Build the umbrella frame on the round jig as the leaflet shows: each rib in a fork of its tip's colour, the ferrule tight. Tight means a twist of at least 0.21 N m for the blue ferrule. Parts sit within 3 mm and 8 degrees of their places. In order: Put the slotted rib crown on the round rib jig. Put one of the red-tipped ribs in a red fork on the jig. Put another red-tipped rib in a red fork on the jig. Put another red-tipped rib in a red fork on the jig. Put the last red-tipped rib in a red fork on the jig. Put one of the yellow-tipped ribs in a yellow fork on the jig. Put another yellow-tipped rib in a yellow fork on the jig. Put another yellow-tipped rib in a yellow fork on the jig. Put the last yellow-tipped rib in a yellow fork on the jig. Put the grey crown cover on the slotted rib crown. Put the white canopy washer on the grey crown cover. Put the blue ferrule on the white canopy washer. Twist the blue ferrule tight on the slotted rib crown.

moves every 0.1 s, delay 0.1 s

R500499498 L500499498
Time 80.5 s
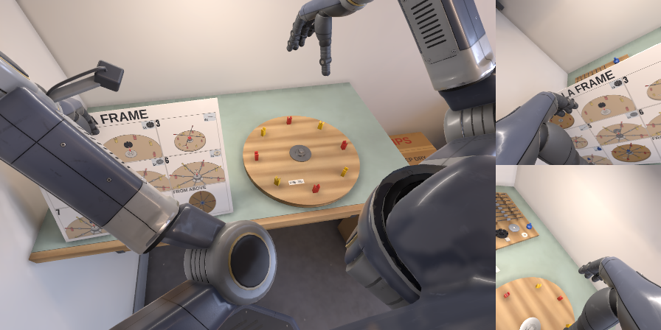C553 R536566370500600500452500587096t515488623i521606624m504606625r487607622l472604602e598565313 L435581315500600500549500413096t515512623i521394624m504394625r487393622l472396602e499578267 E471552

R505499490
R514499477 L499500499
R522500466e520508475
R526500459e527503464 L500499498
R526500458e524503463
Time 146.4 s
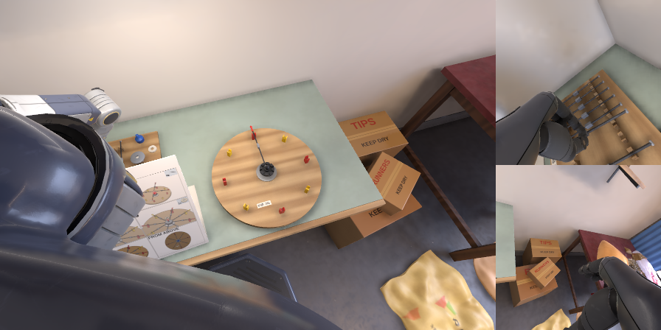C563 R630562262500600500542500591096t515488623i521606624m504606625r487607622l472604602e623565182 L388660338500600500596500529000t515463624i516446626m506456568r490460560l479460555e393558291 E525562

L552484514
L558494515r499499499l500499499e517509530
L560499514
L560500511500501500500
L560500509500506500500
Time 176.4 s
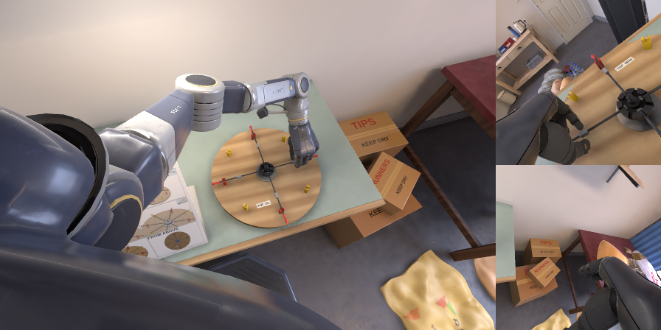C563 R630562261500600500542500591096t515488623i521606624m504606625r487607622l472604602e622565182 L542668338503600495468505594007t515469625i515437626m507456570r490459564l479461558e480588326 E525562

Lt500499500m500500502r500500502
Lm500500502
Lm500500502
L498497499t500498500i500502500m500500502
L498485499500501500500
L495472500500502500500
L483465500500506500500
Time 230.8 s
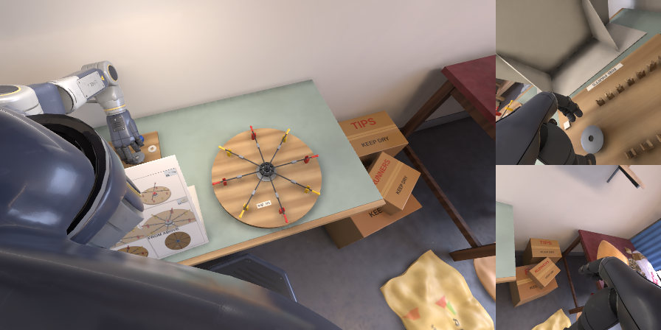C563 R630562262500600500542500591096t515488623i521606624m504606625r487607622l472604602e623565182 L410664345500600500470500595060t515490624i523415626m506416625r490460566l478461559e406576307 E525562

hold
hold
L501500500
hold
hold
L501499499
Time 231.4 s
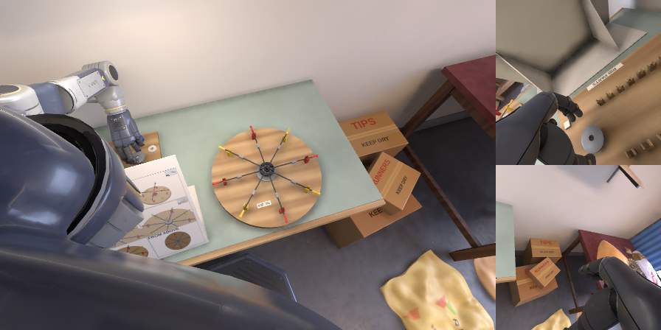C563 R630562262500600500542500591096t515488623i521606624m504606625r487607622l472604602e623565182 L410664345500600500470500595060t515490624i523415626m506416625r490460566l478461559e406576307 E525562

hold
hold
L499506499
L499512498
L500514498
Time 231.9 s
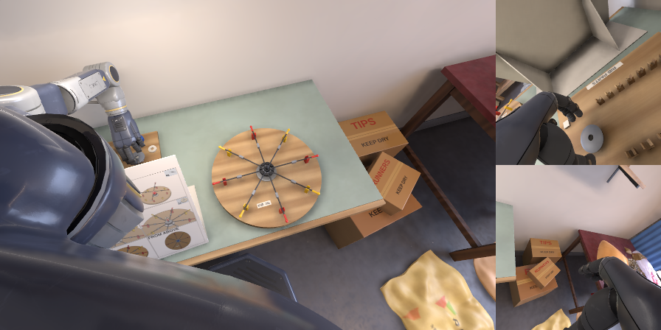C563 R630562262500600500542500591096t515488623i521606624m504606625r487607622l472604602e623565182 L410667345500600500470500595060t515490624i523415626m506416625r490460566l478461559e407578307 E525562

L500513499
L500512499
L500510499
L500508499
L500506499
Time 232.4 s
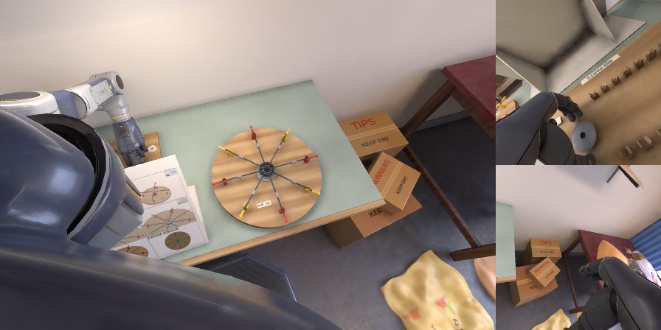C563 R630562261500600500542500591096t515488623i521606624m504606625r487607622l472604602e623565182 L410673345500600500470500595060t515490624i523415626m506416625r490460566l478461559e410582309 E525562

hold
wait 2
Lt500495500i500503499m500504500
Lt500487500i500511499m500512500
Lt500488500i500512500
Lt500498500i500501500m500500501
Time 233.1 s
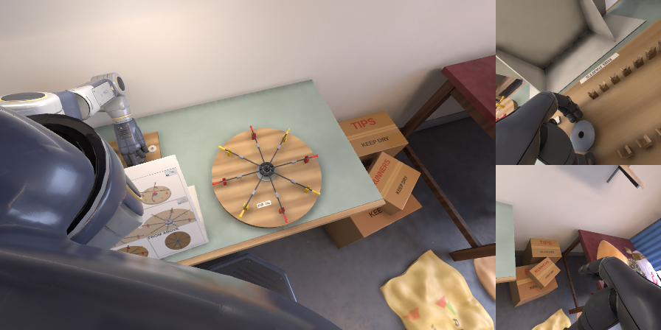C563 R630562262500600500542500591096t515488623i521606624m504606625r487607622l472604602e623565182 L410674345500600500470500595047t515484624i523422625m506423625r490460566l478461559e411582309 E525562

Lt500494499i500501500m500499500r500500499l501500499
Lt500492499i500501500m500500499r500500497l501500497
Li500503500m500502499
Lt501493499i500505499m500504499r500500497l501500497
Lt501493499r500500497l501500498
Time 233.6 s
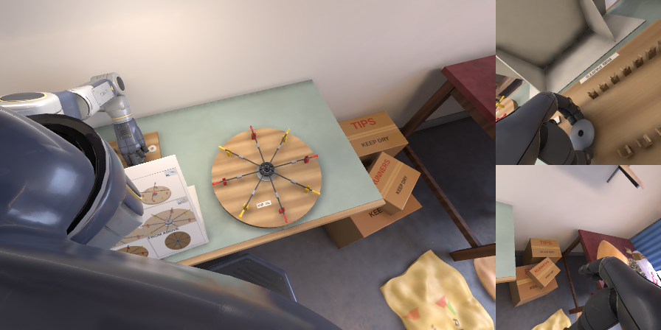C563 R630562262500600500542500591096t515488623i521606624m504606625r487607622l472604602e623565182 L410674345500600500470500595042t515481624i524423625m506423625r490460563l479461557e411582309 E525562

Li500505500l501500498
Lr500500497l500500498
L500500499
L499492499t501492499r500499497l500500498
L500481499
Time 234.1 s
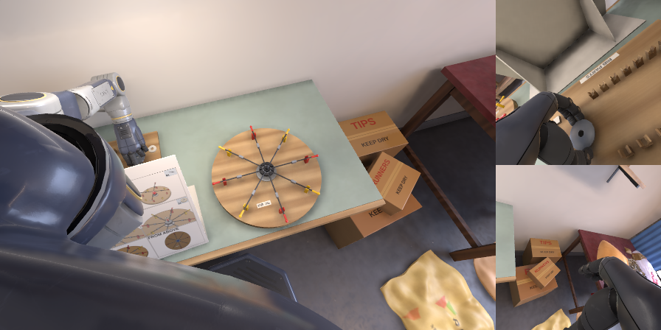C563 R630562262500600500542500591096t515488623i521606624m504606625r487607622l472604602e623565182 L410673345500600500470500595042t515481624i524424626m506424625r490460559l479461554e410581309 E525562

L501470499
L504464498m500503500r500499498l500499499
L516460497
L530459495
L545469493i499505499r499499499l500499499
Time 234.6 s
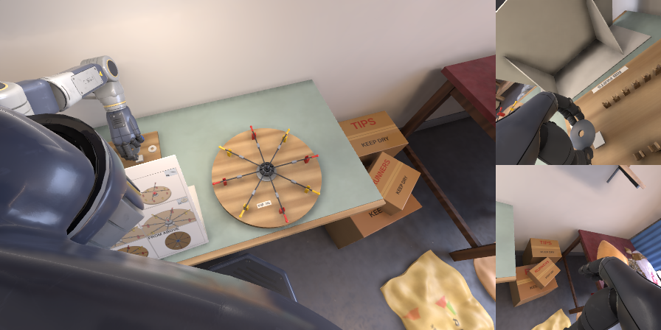C563 R630562261500600500542500591096t515488623i521606624m504606625r487607622l472604602e623565182 L415656344500600501470499595042t515481624i524424626m506424625r490458556l479460552e402570304 E525562

L555481492
L561491492
L562497492
L562499491e515511515
L561499491
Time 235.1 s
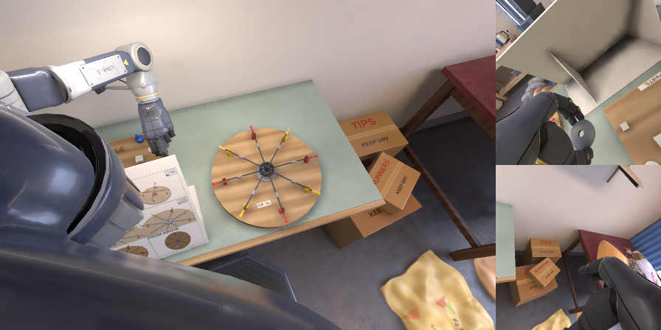C563 R630562262500600500542500591096t515488623i521606624m504606625r487607622l472604602e623565182 L446648340499600500470500596042t515481624i524424625m506424625r490458556l478459551e406570309 E525562

L561500491
L561499491
L561499491500500499500
L561499491
L561499491
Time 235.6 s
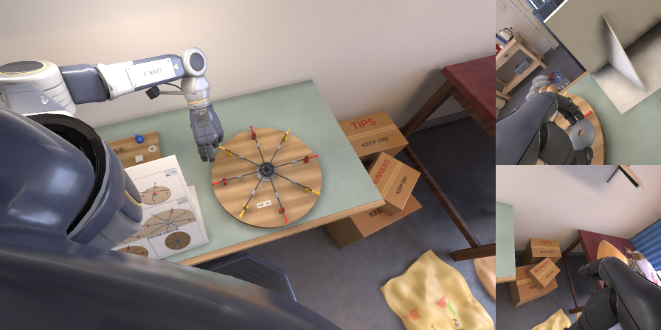C563 R630562261500600500542500591096t515488623i521606624m504606625r487607622l472604602e623565182 L480648336500600500470500596042t515481624i524424625m506424625r490458556l478459551e420575321 E525562

L561500491
L558501492
L555503492
L545510493
L532519495
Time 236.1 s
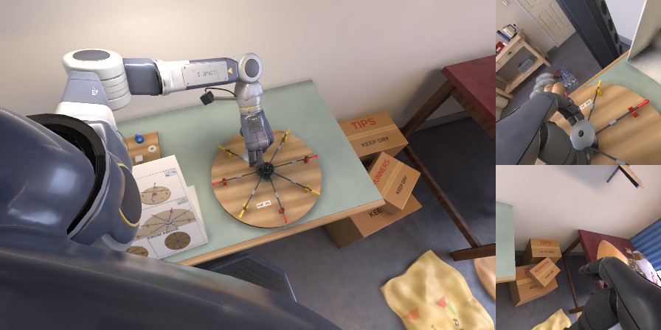C563 R630562261500600500542500591096t515488623i521606624m504606625r487607622l472604602e622565182 L509649332500600500470500595042t515481624i524424625m506424625r490458556l478459551e438577329 E525562

L517524498
L507524498
L501514499
hold
L498500500
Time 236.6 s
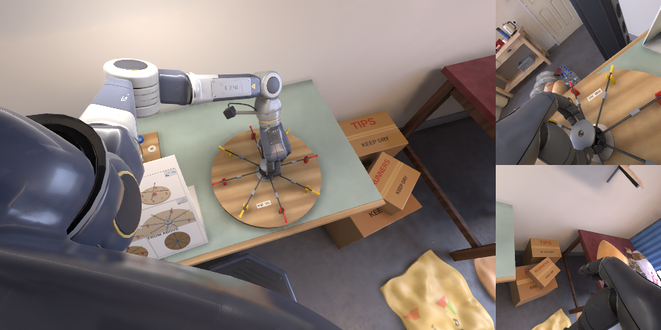C563 R630562261500600500542500591096t515488623i521606624m504606625r487607622l472604602e622565182 L519659331500600500470500595042t515481624i524424625m506424625r490458556l478459551e449583330 E525562

hold
hold
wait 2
L498499499
hold
hold
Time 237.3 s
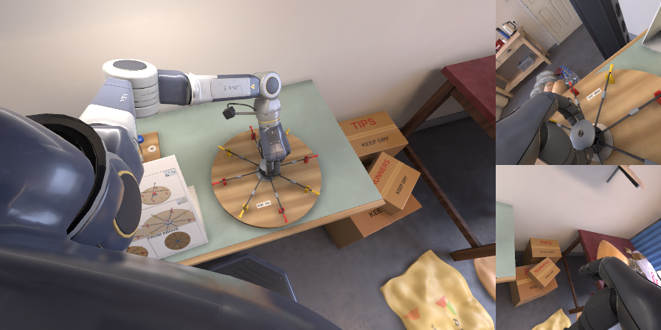C563 R630562261500600500542500591096t515488623i521606624m504606625r487607622l472604602e622565182 L519660331500600500470500595042t515481624i524424625m506424625r490458556l478459551e448583330 E525562

hold
L500503501
L500505502
L500506501
L499506500
L499508499
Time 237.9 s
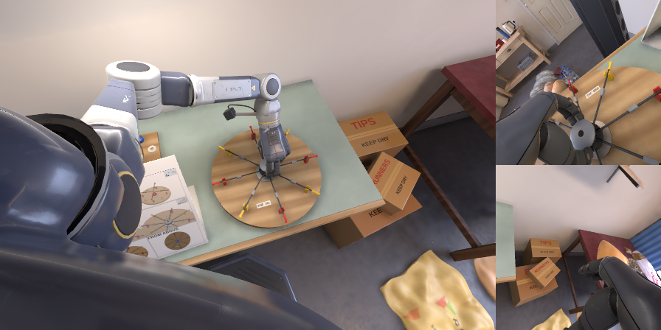C563 R630562261500600500542500591096t515488623i521606624m504606625r487607622l472604602e622565182 L519662332500600500470500595042t515481624i524424625m506424625r490458556l478459551e450584330 E525562

L499509499
L499507499
L499504499
L499502499
hold
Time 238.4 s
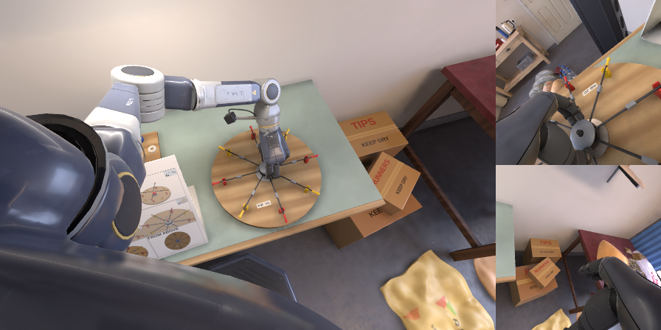C563 R630562261500600500542500591096t515488623i521606624m504606625r487607622l472604602e622565182 L519665332500600500470500596042t515481624i524424625m506424625r490458556l478459551e451586329 E525562

L499500500
hold
Lt501494499i499504499
Lt500498500i500501500m500501500
Lt500501500i500499500m500499500
Lt500502500i500498500m500498500
Lt500503500i500497500m500496500
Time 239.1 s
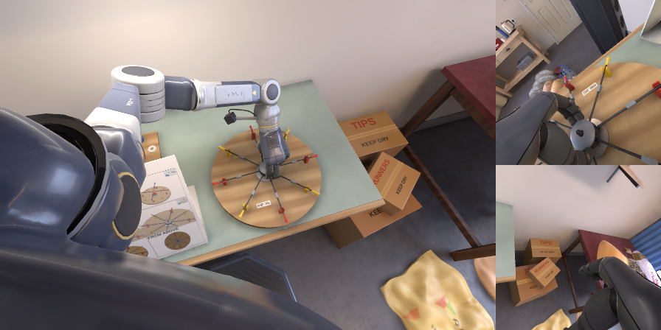C563 R630563261500600500542500591096t515488623i521606624m504606625r487607622l472604602e622565182 L519666332500600500470500595044t515482624i524423625m506423625r490458556l478459551e451586329 E525562

Lt500504500i500496500m500495500
Lt500508500i500495500m500495500r500500503l500500503
Lt500508500r500501503l500501503
Lt500507500m500498500r500502507l501502506
Lt500502500r500500504l501501504
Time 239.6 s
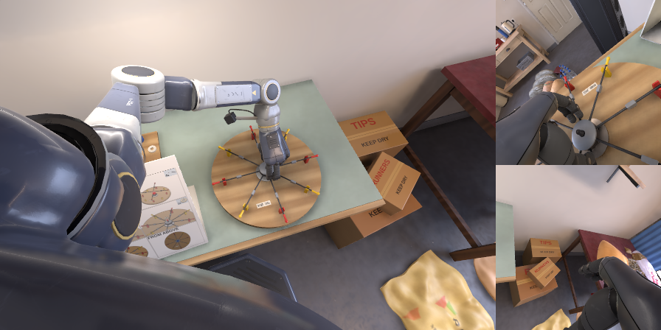C563 R630562261500600500542500591096t515488623i521606624m504606625r487607622l472604602e622565182 L519666332500600500470500595056t515489624i524417625m506418625r490458558l478459553e451586329 E525562

Lt500499500r500500503l500500503
Lr500500502l500500502
Lr500500502
Lt500499500r500500502
Lr500500502l501500501
L498497499
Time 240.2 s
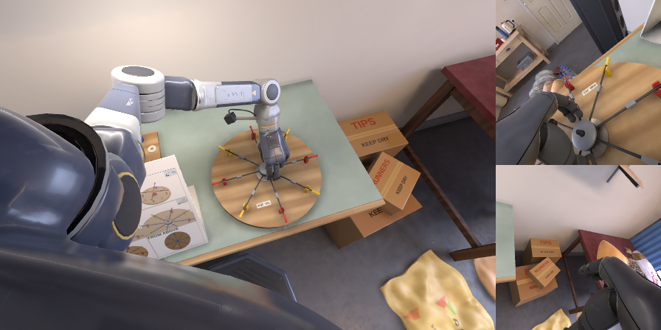C563 R630562261500600500542500591096t515488623i521606624m504606625r487607622l472604602e622565182 L519666332500600500470500595058t515490624i524417625m506417625r490459564l478461558e451586329 E525562

L497484500500501500500r500501501
L496473500r500501501
L497480500e494494501
L498493499
hold
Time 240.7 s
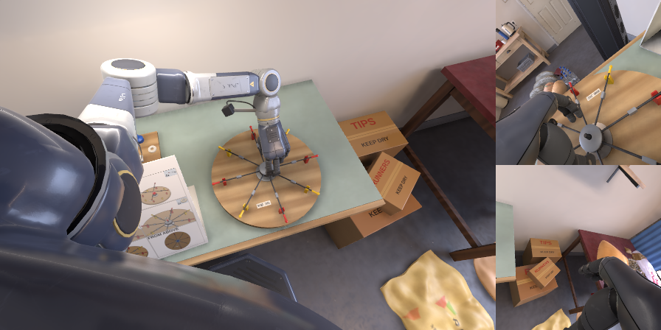C563 R630563261500600500542500591096t515488623i521606624m504606625r487607622l472604602e622565182 L518658332500600500471500596058t515490624i524417625m506417625r490460566l479461559e448583330 E525562

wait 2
Lt500502501i499496501m500505499
Lt500509501i497489501m499518489
Lt500516500i495484500m499536468
Lt500518498i494485498m500533460
Lt500513498i494489498m501518463
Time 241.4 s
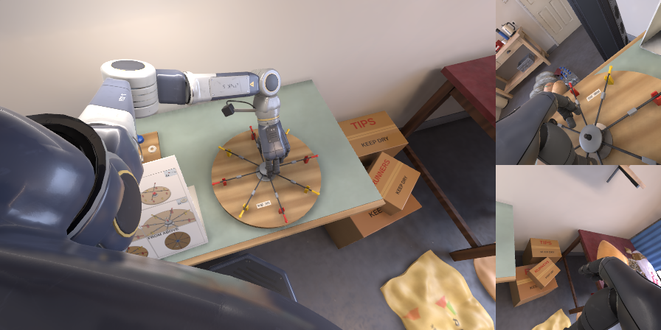C563 R630563261500600500542500591096t515488623i521606624m504606625r487607622l472604602e622565182 L518658332500600500471500596063t515502625i520403626m505446604r490460566l479461559e448583330 E525562

Li496494498m501505480
hold
Li500499500m500500497
hold
L498499500500501500500t500498501i500506502
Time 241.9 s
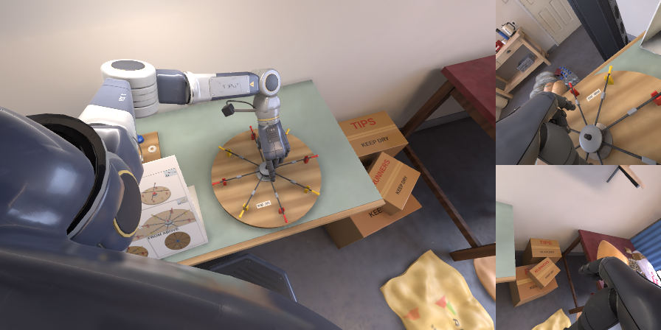C563 R630563261500600500542500591096t515488623i521606624m504606625r487607622l472604602e622565182 L518658332500600500471500596072t515512623i515394624m506456575r490460566l479461559e448583330 E525562

L483491504500503500500t500490501i500512502
L464482508500505499500t500488501i500511501
L448484511500506499500t500487501i500512496
L441493512500507500500i500511490
L438499514500508501500i501513483
